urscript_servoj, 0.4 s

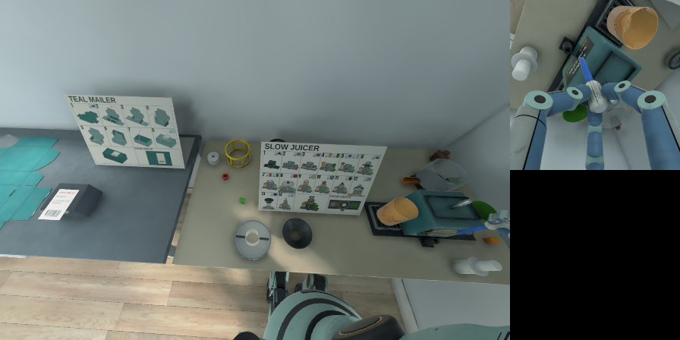R joints 60 12 105 30 57 -90, 294 -359 1025, 29 8 -95, 92 24 30, 17, tips 0 -14 146, 14 8 146, -16 9 146. Torso joints 228. Base. Camera 42 225 1462, 52 12 -85, 23 -97 0
servoj([1.0429, 0.2052, 1.8387, 0.5289, 0.9967, -1.5735])
rq_move(225)
set_thumb([0.000, -0.014, 0.146])
set_index([0.014, 0.008, 0.146])
set_middle([-0.016, 0.009, 0.146])
set_torso([0.228])
set_base([0.000, 0.000, 0.0000])

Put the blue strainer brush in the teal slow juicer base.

servoj([1.0575, 0.3580, 1.8738, 0.6103, 0.8325, -1.6868])
rq_move(252)
set_thumb([0.000, -0.003, 0.140])
set_index([-0.001, 0.001, 0.138])
set_middle([0.000, 0.002, 0.138])
set_base([0.000, 0.000, 0.0002])
